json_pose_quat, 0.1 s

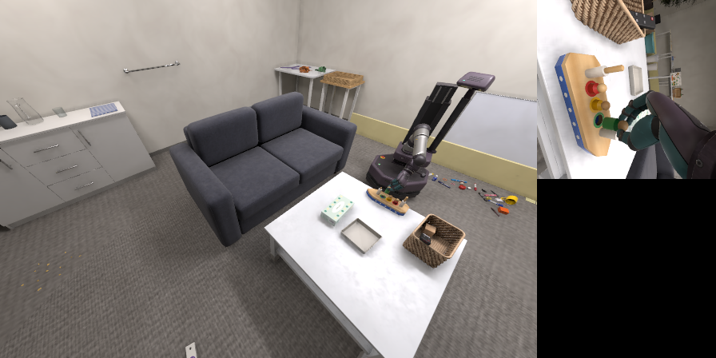R 814 -40 574, 16 -55 -82, 96 29 -1, 13, tips 16 30 124, 24 59 125, 6 58 125, -10 43 56, -22 42 51. Base. Camera 2005 -128 1475, -57 -48 -67, -62 78 -3
{"arm": {"position": [0.814, -0.040, 0.574], "rotation": [0.237, 0.567, 0.768, -0.182], "gripper": 0.013, "thumb": [0.016, 0.030, 0.124], "index": [0.024, 0.059, 0.125], "middle": [0.006, 0.058, 0.125], "ring": [-0.010, 0.043, 0.056], "little": [-0.022, 0.042, 0.051]}, "base": [0.000, 0.000, 0.000]}

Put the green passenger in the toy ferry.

{"arm": {"position": [0.828, -0.048, 0.555], "rotation": [0.237, 0.580, 0.757, -0.188], "gripper": 0.001, "thumb": [0.017, 0.045, 0.119], "index": [0.023, 0.051, 0.123], "middle": [0.006, 0.052, 0.122], "ring": [-0.011, 0.043, 0.056]}}
